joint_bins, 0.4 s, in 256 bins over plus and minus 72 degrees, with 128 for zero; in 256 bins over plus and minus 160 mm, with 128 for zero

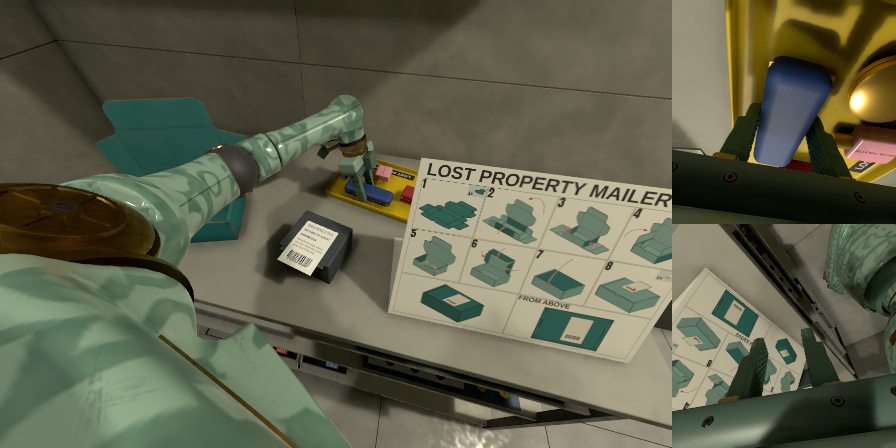R joints 105 65 -73 110 148 -111 -13, 477 -254 255, -4 37 -93, -99 -12 -1, 35. L joints 65 43 -40 62 106 -102 -36, 623 372 21, 10 -32 -94, 95 30 0, 46. Torso joints 195. Base. Head 45 50. Camera 187 55 513, 45 45 -77, 71 -71 0

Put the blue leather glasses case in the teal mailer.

128 128 128 128 128 128 128 81 134 132 127 134 136 118 138 92 128 128 128 128 128 128
